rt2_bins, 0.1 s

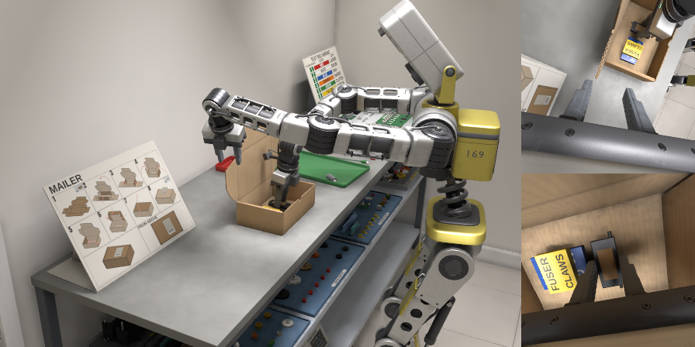R 506 27 888, 17 -4 -98, -20 -98 0, 31. L 604 234 1104, 0 -42 -91, -100 3 -1, 44. Base. Camera 69 1688 1699, 27 -88 -38, -96 -29 0

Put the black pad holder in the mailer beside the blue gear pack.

0 129 128 124 128 128 128 255 128 128 128 128 128 128 153 128 128 128
